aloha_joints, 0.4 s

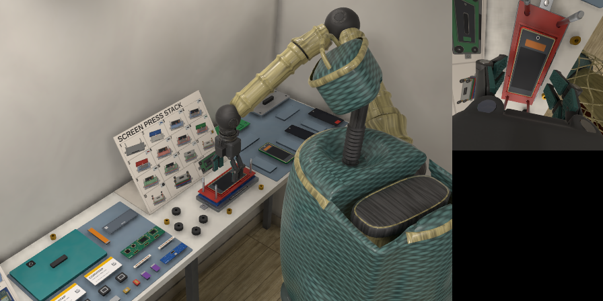R joints 122 18 53 119 108 55 157, 580 36 84, 0 0 -100, -95 -30 0, 81. Torso joints 644. Base. Camera -717 854 1306, 68 -43 -59, -52 -85 1
[2.123, 0.318, 0.921, 2.075, 1.883, 0.960, 2.744, 0.72, 0.644, 0.000, 0.000, 0.000]

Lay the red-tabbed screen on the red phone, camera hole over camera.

[2.186, 0.425, 0.970, 2.086, 1.958, 1.064, 2.564, 0.69, 0.644, 0.000, 0.000, 0.000]
